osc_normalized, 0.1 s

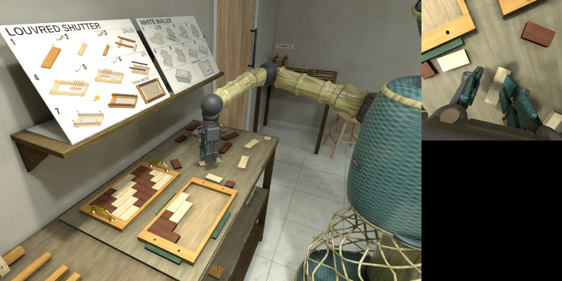R 742 -106 70, 6 3 -100, 52 -85 0, 45. Camera 617 797 634, 11 -87 -47, -99 -13 0

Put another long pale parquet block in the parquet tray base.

[-0.010, -0.055, -0.031, -0.023, 0.023, -0.024, 0.20]
